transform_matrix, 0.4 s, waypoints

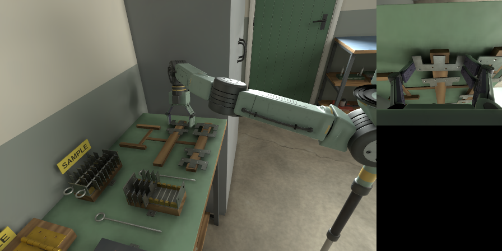R 812 -246 866, -2 28 -96, -100 4 3, 99. Base. Camera 517 494 1356, 28 -80 -54, -96 -28 -9
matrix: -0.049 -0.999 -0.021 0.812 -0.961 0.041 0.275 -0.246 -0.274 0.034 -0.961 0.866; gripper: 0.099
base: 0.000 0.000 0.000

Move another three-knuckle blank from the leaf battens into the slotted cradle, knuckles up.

matrix: -0.048 -0.999 -0.019 0.811 -0.962 0.041 0.271 -0.242 -0.270 0.031 -0.962 0.883; gripper: 0.087
base: 0.000 -0.001 0.000
